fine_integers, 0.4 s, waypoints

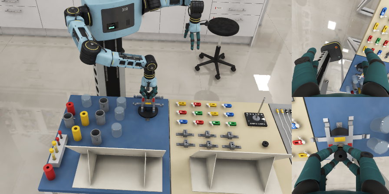R 443 29 133, 0 0 -100, -55 -84 0, 11, tips 18 -13 131, 19 14 131, -19 12 131, -19 -10 132. L 303 390 305, 0 0 -100, 96 -26 0, 112, tips 19 66 131, 19 -66 131, -19 -66 131, -19 66 131. Base. Camera 1479 -557 1226, -64 35 -68, 46 89 2
44265,2882,13327,30087,-8980,-37,1102,1841,-1350,13112,1857,1372,13129,-1857,1222,13131,-1857,-1032,13174,30258,39025,30516,-24978,-19042,43,11170,1856,6609,13105,1857,-6609,13104,-1857,-6609,13104,-1857,6614,13101,0,0,0

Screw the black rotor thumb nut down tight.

44264,2975,13338,29491,-10737,-52,0,1841,-108,12697,1857,-60,12516,-1857,-215,12486,-1857,258,12524,30267,39040,30509,-24983,-19047,39,11170,1856,6610,13104,1857,-6609,13104,-1857,-6609,13104,-1857,6614,13101,-2,-6,-1
